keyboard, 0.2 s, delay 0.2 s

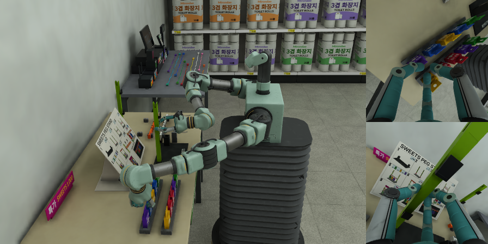R -152 788 1583, -99 12 6, 5 -6 100, 11, tips 0 -23 146, 1 7 145, -9 7 142. L -186 920 1157, 5 87 49, 9 -49 87, 15, tips 0 16 146, 13 -7 146, -13 -8 146. Base. Camera 1052, -1 44 90, 100 3 0

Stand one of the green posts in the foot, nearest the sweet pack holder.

R> a1 f13 w1 z10
